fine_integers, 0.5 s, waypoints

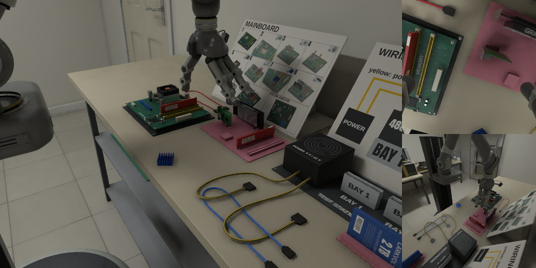R 587 -26 115, 0 1 -100, 33 -94 -1, 144, tips 0 -85 175, 30 125 157, 0 83 178, -30 121 160. Camera 143 -760 434, 44 76 -47, 86 -51 -2
58689,-2558,11491,-30894,-5208,-62,14420,0,-8496,17549,3034,12469,15679,0,8254,17801,-3034,12115,16017

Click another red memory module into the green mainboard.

61539,-11341,11484,-29734,10251,-217,14418,0,-8516,17543,3034,12550,15675,0,8221,17810,-3034,12340,15781
